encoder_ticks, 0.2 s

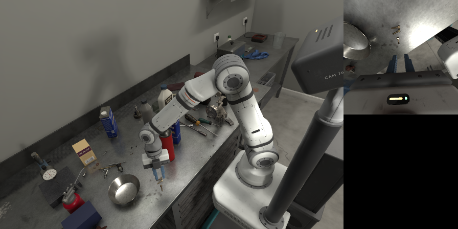R joints -40 18 117 19 50 -117, 357 318 111, -21 14 -97, -59 -81 1, 20. Torso joints 526. Base. Camera -51 585 853, 56 -53 -64, -74 -66 -10
1597,2255,3382,2261,2622,721,20,526,0,0,2048

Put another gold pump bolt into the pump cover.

1601,2286,3383,2269,2593,692,20,525,0,0,2048
